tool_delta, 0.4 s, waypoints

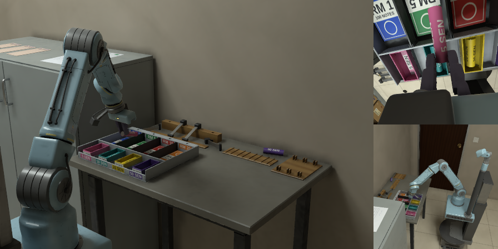R -243 609 1727, 17 96 21, 77 0 -64, 17. Base. Camera 724, 0 32 95, 100 1 0

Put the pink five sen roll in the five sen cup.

R435401494499492500483
